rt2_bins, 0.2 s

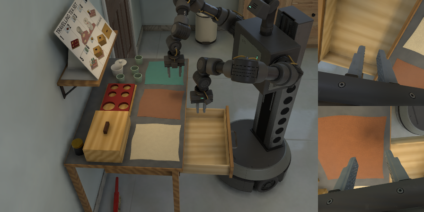R 521 -131 931, 0 0 -100, -96 28 0, 50. L 481 149 882, 0 0 -100, 96 -28 0, 23. Base. Camera 1021 1281 2083, -20 -71 -68, -95 32 -6

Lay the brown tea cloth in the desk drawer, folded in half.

0 128 128 128 128 128 128 139 128 128 128 128 128 128 202 128 128 108
